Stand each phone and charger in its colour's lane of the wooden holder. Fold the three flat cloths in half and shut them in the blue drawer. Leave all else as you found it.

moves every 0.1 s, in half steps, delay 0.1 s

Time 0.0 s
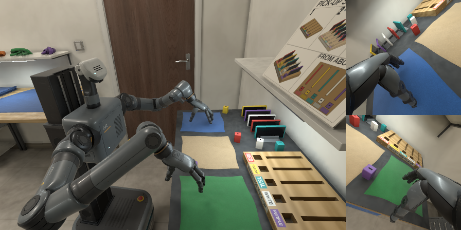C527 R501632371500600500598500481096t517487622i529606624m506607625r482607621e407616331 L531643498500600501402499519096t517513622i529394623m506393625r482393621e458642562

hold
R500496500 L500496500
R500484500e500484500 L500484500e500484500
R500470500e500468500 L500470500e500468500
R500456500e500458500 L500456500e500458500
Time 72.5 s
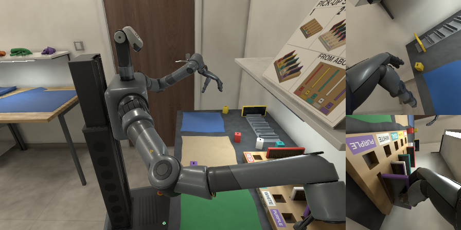C527 R603629339570571498502500600006t517536623i524558625m506558625r486543556e489600345 L555613544499600500401499485096t517513622i529394623m506393625r482393621e465612580

R496500500501498498500
R496500500501498498500
R496500500501498498500
R497500498503498499500
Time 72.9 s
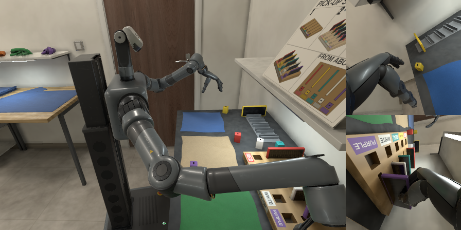C527 R602630339571570500501499600006t517536623i524558625m506558625r486543556e489601344 L555613544499600500401499485096t517513622i529394623m506393625r482393621e465612580

hold
R498498499
hold
hold
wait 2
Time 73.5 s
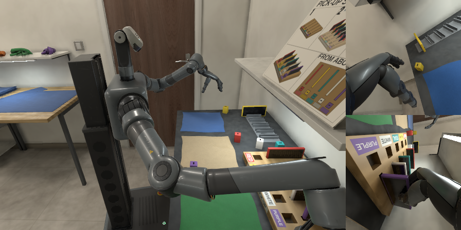C527 R602630339571570501500498600006t517536623i524558625m506558625r486543556e489601345 L555613544499600500401499485096t517513622i529394623m506393625r482393621e465612580

R499498502500498500500
R499500502498498499500
R500502500
R500504500
R500506500
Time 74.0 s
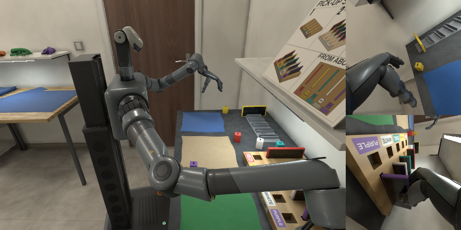C527 R602630339571570502499499600006t517536623i524558625m506558625r486543556e489601345 L555613544499600500401499485096t517513622i529394623m506393625r482393621e465612580

R498508499
R498508499
R499508502
R499508502
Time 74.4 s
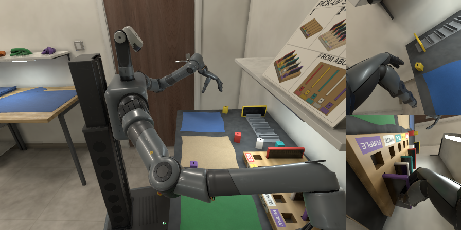C527 R602633339571570502499499600006t517536623i524558625m506558625r486543556e489602345 L555613544499600500401499485096t517513622i529394623m506393625r482393621e465612580

R500508500
R500508500
R500508500
R498508499
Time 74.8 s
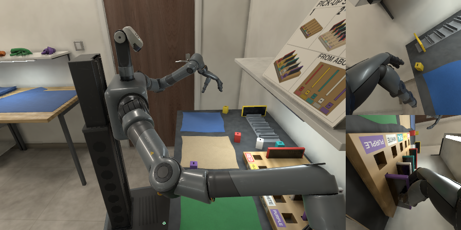C527 R602635339571570502499499600006t517536623i524558625m506558625r486543556e489603345 L555613544499600500401499485096t517513622i529394623m506393625r482393621e465612580

R498506499t505531486i498481492m500484492
R499506502
R499506502
R500504500
